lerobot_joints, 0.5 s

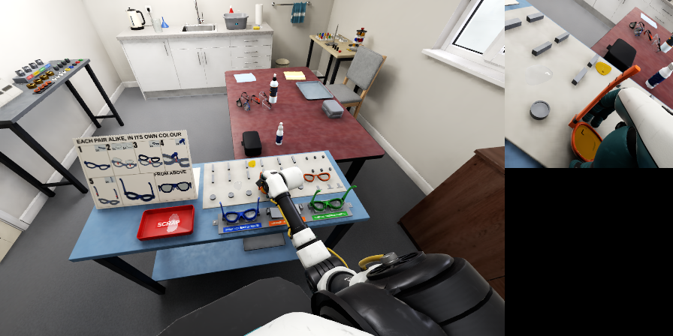R joints 9 11 92 14 -62 10, 509 -286 25, 4 14 -99, 99 -12 2, 51, tips 15 14 124, 24 80 125, 7 80 125, -10 40 64, -21 39 58. Torso joints 462. Base. Head -23 47. Camera 64 -35 714, 63 -26 -73, -39 -92 0
{"j1.pos": 9.2, "j2.pos": 11.4, "j3.pos": 91.7, "j4.pos": 13.8, "j5.pos": -61.8, "j6.pos": 9.7, "grip.pos": 54, "thumb_x.pos": 15.0, "thumb_y.pos": 13.5, "thumb_z.pos": 124.4, "index_x.pos": 24.0, "index_y.pos": 79.9, "index_z.pos": 125.5, "middle_x.pos": 6.7, "middle_y.pos": 80.1, "middle_z.pos": 125.1, "ring_x.pos": -9.8, "ring_y.pos": 40.3, "ring_z.pos": 64.3, "little_x.pos": -21.3, "little_y.pos": 39.2, "little_z.pos": 58.3, "t1.pos": 462.4, "forward.pos": 0.0, "left.pos": 0.0, "turn_left.pos": 0.0, "pan.pos": -22.9, "tilt.pos": 47.1}

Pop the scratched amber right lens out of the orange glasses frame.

{"j1.pos": 9.5, "j2.pos": 12.0, "j3.pos": 94.8, "j4.pos": 14.0, "j5.pos": -65.1, "j6.pos": 10.6, "grip.pos": 54, "thumb_x.pos": 14.9, "thumb_y.pos": 13.7, "thumb_z.pos": 124.4, "index_x.pos": 24.0, "index_y.pos": 80.1, "index_z.pos": 125.5, "middle_x.pos": 6.8, "middle_y.pos": 80.6, "middle_z.pos": 125.1, "ring_x.pos": -9.8, "ring_y.pos": 40.4, "ring_z.pos": 65.7, "little_x.pos": -21.5, "little_y.pos": 39.1, "little_z.pos": 59.7, "t1.pos": 462.4, "forward.pos": 0.0, "left.pos": -0.1, "turn_left.pos": 0.0, "pan.pos": -22.9, "tilt.pos": 47.1}
